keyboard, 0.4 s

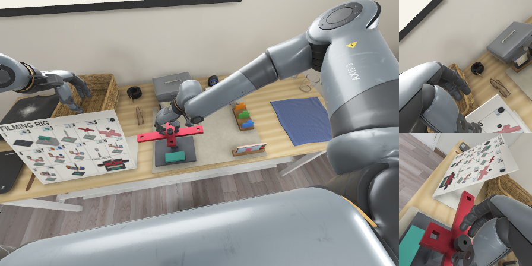R -129 533 341, 1 100 -1, -100 1 1, 36, tips 16 20 124, 26 73 125, 6 73 125, -13 41 67. L -375 345 332, 0 100 0, 17 0 -99, 49, tips 17 -14 123, 27 -80 125, 6 -80 125, -13 -40 67. Base. Head -10 58. Camera 704, 0 85 53, 100 0 0

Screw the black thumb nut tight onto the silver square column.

R> f1 q22
